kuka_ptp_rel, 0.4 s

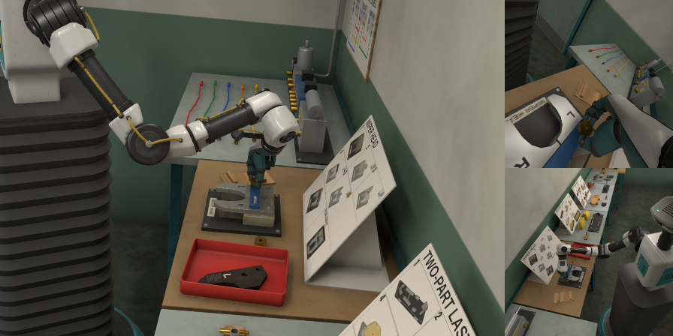R joints 27 28 84 63 -102 -71, 480 -313 80, 1 -1 -100, 19 98 0, 23, tips 15 27 124, 24 66 126, 6 65 125, -10 40 65, -21 39 59. Torso joints 435. Base. Camera -197 -1526 764, 43 80 -42, 89 -44 9

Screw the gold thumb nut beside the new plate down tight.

PTP_REL {A1 -15.25, A2 1.41, A3 19.28, A4 -15.83, A5 22.18, A6 44.54}
GRIP(5.9)
SET_thumb({thumb_x 1.3, thumb_y 10.7, thumb_z -3.9})
SET_index({index_x -0.3, index_y -6.5, index_z -2.1})
SET_middle({middle_x -0.9, middle_y -5.3, middle_z -1.9})
SET_ring({ring_x 0.1, ring_y 0.0, ring_z -3.6})
SET_little({little_x 1.5, little_y -0.8, little_z -2.6})
